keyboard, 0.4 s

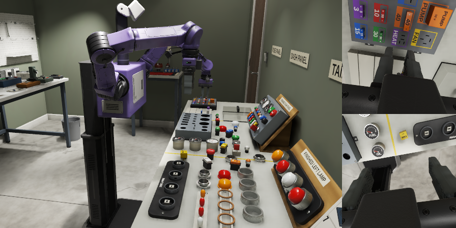R 75 217 1076, 0 100 0, -17 0 -99, 94. L 242 430 1860, 0 100 0, 99 0 -17, 22. Base. Camera 520, 0 29 96, 100 -1 0

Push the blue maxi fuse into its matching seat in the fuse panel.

L> a19 f6 s87
